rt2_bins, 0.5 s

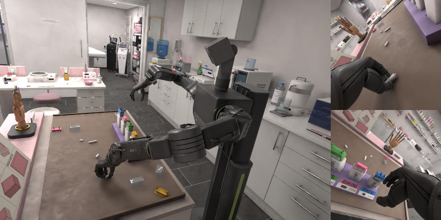R 422 -330 1067, 0 0 -100, 100 0 0, 35, tips 13 16 105, 18 63 105, 4 63 105, -11 64 103, -23 66 92. L 565 119 863, 0 0 -100, -70 71 0, 11, tips 12 -27 104, 17 -53 107, 3 -49 106, -11 -49 102, -23 -50 92. Base. Camera 501 832 1452, -21 -91 -35, -98 18 10

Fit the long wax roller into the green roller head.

0 128 128 128 128 128 128 145 128 128 128 128 128 128 128 128 128 128 128 128 128 128 128 123 113 146 128 128 144 255 129 120 125 128 131 127 129 130 127 129 133 128 128 132 128 128 128 128
